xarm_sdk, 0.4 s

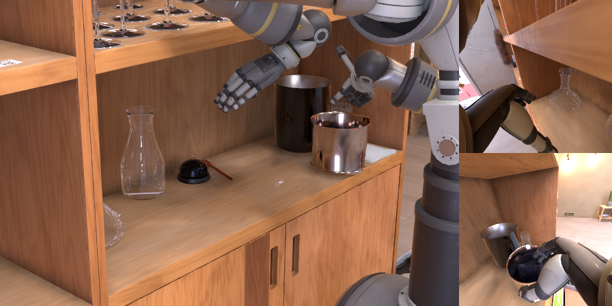R 458 -233 220, 71 1 -71, 1 -100 -1, 53, tips 13 7 104, 18 72 105, 3 72 105, -10 73 102, -23 74 91. L 429 195 315, 53 0 -85, -6 -100 -4, 81, tips 13 10 103, 18 -89 104, 3 -89 105, -11 -90 102, -24 -88 86. Camera -531 1321 718, 62 -71 -33, -75 -66 0
right.set_servo_cartesian([457.8, -233.4, 219.6, -179.0, -44.8, -0.3])
right.set_gripper_position(560)
right.move_thumb(12.7, 6.6, 104.5)
right.move_index(17.7, 72.3, 105.2)
right.move_middle(3.5, 72.3, 105.2)
right.move_ring(-10.1, 73.1, 101.7)
right.move_little(-23.4, 74.2, 91.3)
left.set_servo_cartesian([428.6, 194.9, 315.1, -177.4, -31.7, -5.1])
left.set_gripper_position(850)
left.move_thumb(12.6, 10.3, 103.3)
left.move_index(17.8, -89.0, 104.3)
left.move_middle(3.3, -89.5, 105.3)
left.move_ring(-10.6, -90.1, 102.1)
left.move_little(-23.6, -87.9, 85.8)

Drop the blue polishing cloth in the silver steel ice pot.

finish()
